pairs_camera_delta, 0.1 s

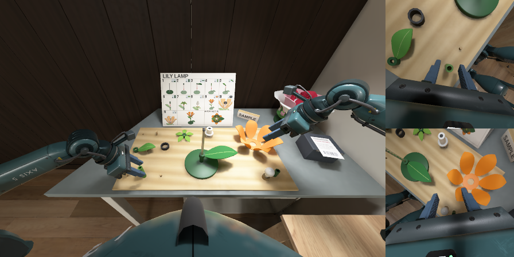R 282 15 468, -35 45 82, 64 -52 56, 55. L -201 152 492, 41 54 73, 41 61 -68, 44. Base. Head 0 42. Camera 514, 0 -74 -67

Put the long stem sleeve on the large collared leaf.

L: position x=+1 y=+11 z=+12 rotation rx=+0.1 ry=+0.0 rz=+0.0 grip=-32 | base forward=+0 left=+0 turn_left=+0.0
